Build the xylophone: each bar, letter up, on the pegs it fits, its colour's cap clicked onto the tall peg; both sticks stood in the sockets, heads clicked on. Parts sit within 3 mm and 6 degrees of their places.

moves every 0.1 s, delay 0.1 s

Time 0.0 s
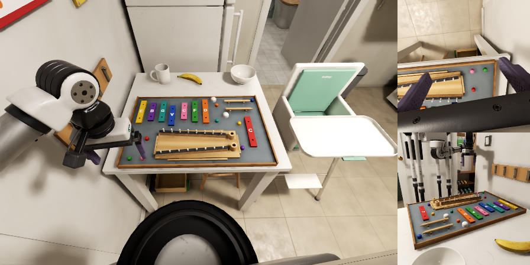C552 R448603306500600500401500486110e409563226

hold
B504500495
B513500481
B525499463
B536499448
B543498439
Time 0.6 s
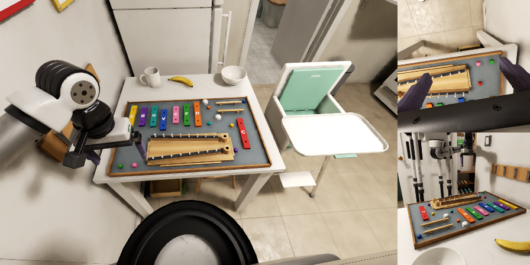C552 R448603306500600501401500486110e409563223

B544498437
B541498441
B533499451
B522499467
B509500485
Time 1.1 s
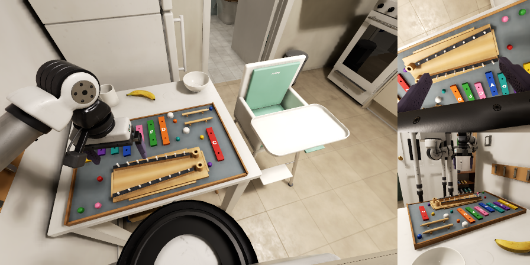C552 R448603306500600500401500486110e409563223

hold
hold
hold
hold
hold
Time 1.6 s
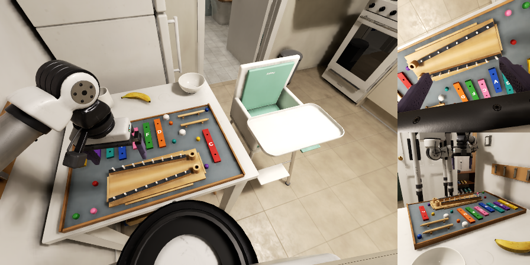C552 R448603306500600500401500486110e409563226

hold
R508501506500494500460
R517503513500486500460
R526510520500476500460
R531517524500467500460
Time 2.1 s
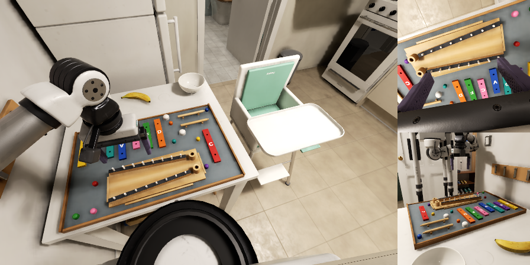C552 R452604310500600500404500473097e409561230

R532521525500460500460
R531522524500457500467
R529521522500457500500
R528520521501457500500
R526519520501456500500e505496539
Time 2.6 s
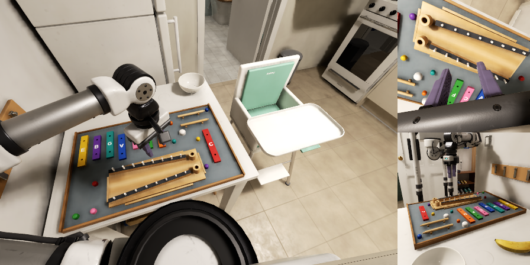C552 R468614322499600499445499416043e410550251

R525518519501456500500e505504539
R525518519500456500500
R525518519500456500500
R524518519501456500500e508508537
R524518518501456500500e507516536
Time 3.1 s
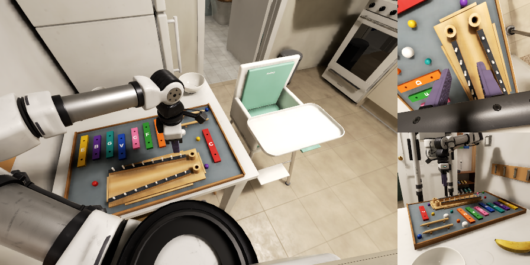C552 R481624332499600499521500402043e414548272

R524518518501456500500e511511536
R524518519500456500500
R526519519501456500500
R526520520501456500500
R528521521501456500500
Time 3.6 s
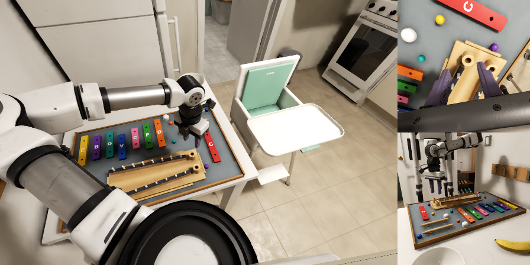C552 R495634341500600500584500446043e421553291

R529522523500457500500
R531525523500459500500
R530527523501462500500
R524525518501470500500
R516520512501480500500
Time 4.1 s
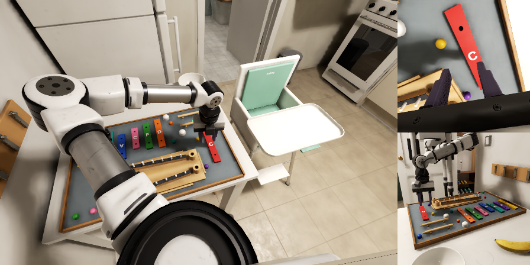C552 R510647353500600500599500515043e434557310

R508512506501490500500
hold
R500500500500499500500
R500499500
hold
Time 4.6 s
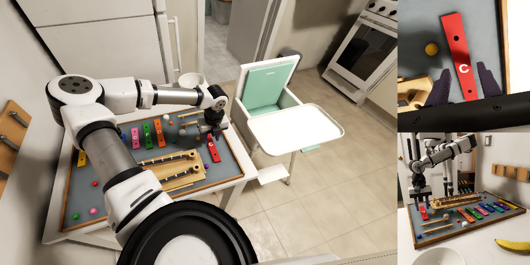C552 R513651355500600500596500528043e438561315

R500501500
R500508497500501500500
R500516495
R501515496
R500509498500500500460
R500503500500500500460
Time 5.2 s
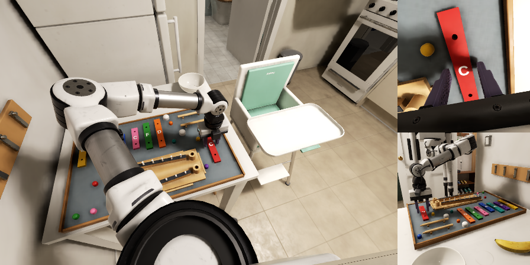C552 R513656353500600500596500527043e438563315

R500501500500500500460
R500500500500500500462
hold
hold
R499498500
R499488500
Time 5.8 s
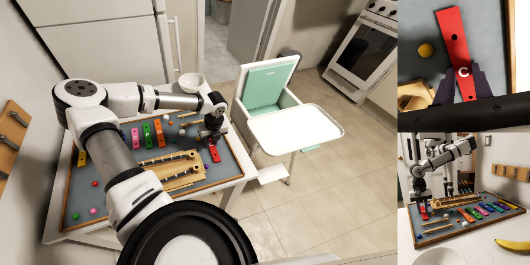C552 R513656353500600500596500527027e438563315

R496477498
R481469490
R464468481
R449475475
R443485471500499500500
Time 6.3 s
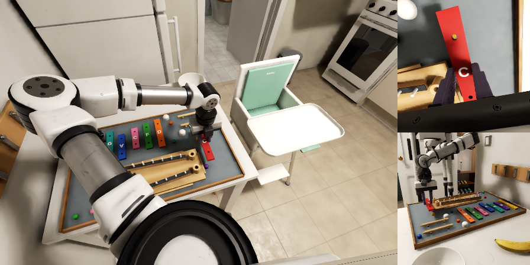C552 R500643347500600500596500527027e428553301

R440493469e464492438
R439496469
R439497469
R439497469
R439498468499499500500e482509429
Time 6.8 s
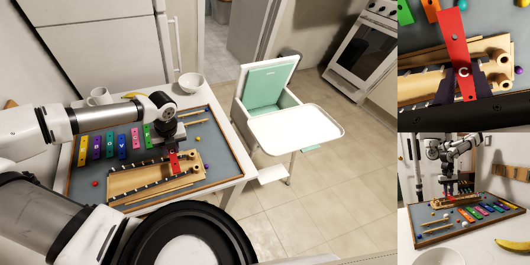C552 R471640333500600501596500528027e414550274

R439498468e486516428
R439498469e494511432
R439498469
R442500470
R447502472
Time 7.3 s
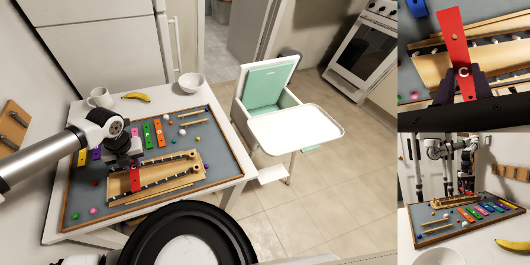C552 R440639317500600500596500529027e409554238

R459505479
R473508486
R486506493
hold
R500500500
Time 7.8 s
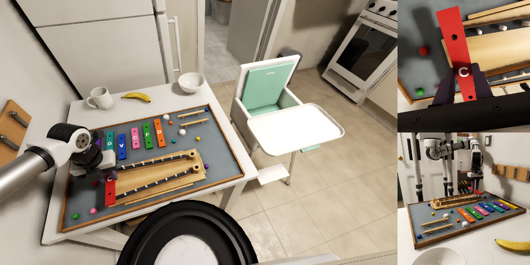C552 R424641309500600500596500529027e412555223

hold
hold
R501502500500499500500
R502503499
R501503499
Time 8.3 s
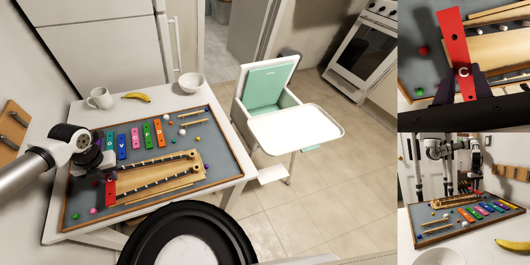C552 R424642309500600500595500530027e412555224

R500502500
R500505500
R500508500
R500510500
R500509500
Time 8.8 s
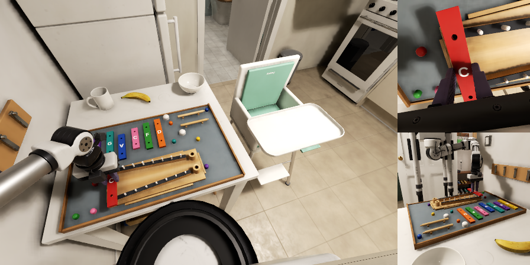C552 R424645308500600500595500530027e411556224

R500508500
R500507500
R500505500
hold
hold
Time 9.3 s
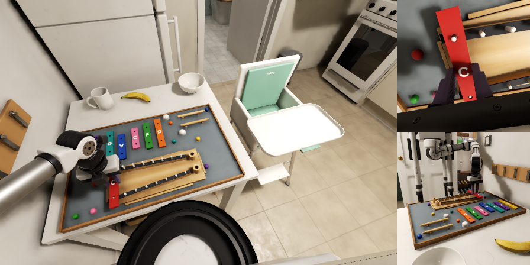C552 R424648309500600500595500530027e410558225

R500500500500500500510
R500500500500500500508
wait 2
R500499500500500500506
R500491500
R499484501
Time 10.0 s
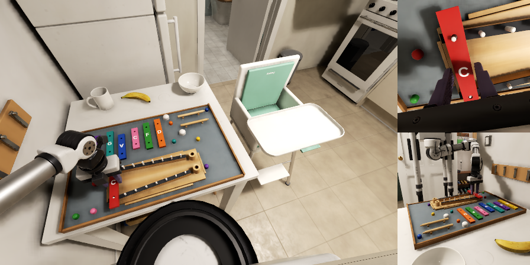C552 R424648309500600500595500530035e410558225

R492484506
R482489514
R469496525
R459501534
R453504538
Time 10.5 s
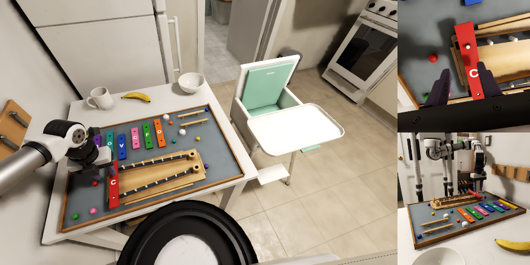C552 R417642314500600500595500530043e410556228

R451506540500500500500
R450508541
R450509541
R452510539
R457511535
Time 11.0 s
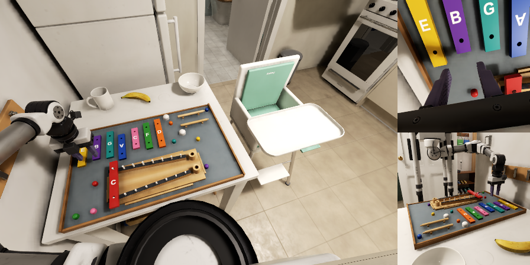C552 R392645335501600500595500530043e406565249

R468513526
R479513517
R489508508
hold
hold
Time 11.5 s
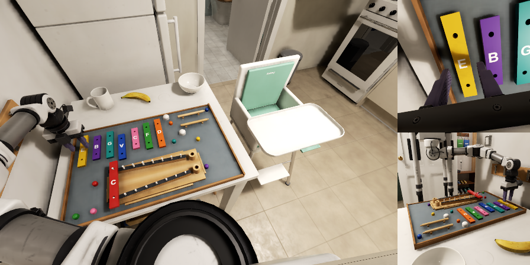C552 R378651347500600500595500530043e407572264

R500500500
R500502500
R500509501
R500515502
R499514502
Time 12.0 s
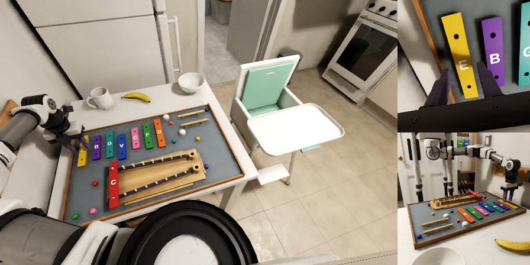C552 R377653348500600500595500530043e407574265

R499509501500500500460
R500504500500500500460
R500501500500500500460
R500500500
R500500500500500500472
